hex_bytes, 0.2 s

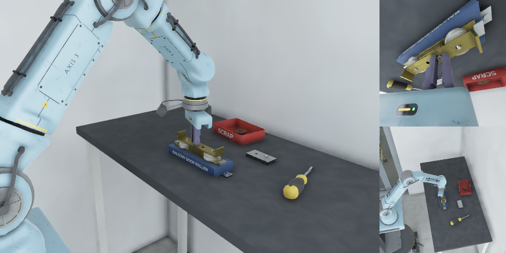R 17 348 889, 0 100 0, -31 0 95, 10. Base. Camera 412, 0 33 94, 100 -1 0

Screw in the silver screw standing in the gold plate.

7E87F48017F87FAD63E6E800800800
